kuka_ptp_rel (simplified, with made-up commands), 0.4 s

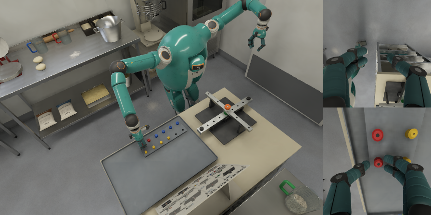R joints 64 116 -91 90 117 -56 -13, 272 -659 35, 3 0 -100, 99 -13 3, 28, tips 0 -23 146, 12 22 147, -12 22 146. L joints 75 103 -46 120 -68 97 33, 341 369 221, 1 0 -100, 99 -14 1, 40, tips 0 29 146, 12 -29 146, -12 -28 146. Torso joints 476. Base. Camera 892 -880 1099, -53 36 -76, 65 75 -10

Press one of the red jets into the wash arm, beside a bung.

R: PTP_REL {A1 -0.03, A2 0.00, A3 -0.05, A4 0.00, A5 0.03, A6 0.08, A7 -0.04}
R: GRIP(16.9)
R: SET_thumb({thumb_x 0.0, thumb_y 5.9, thumb_z -0.1})
R: SET_index({index_x 0.0, index_y -5.1, index_z 0.1})
R: SET_middle({middle_x 0.0, middle_y -4.6, middle_z 0.0})
L: GRIP(40.3)
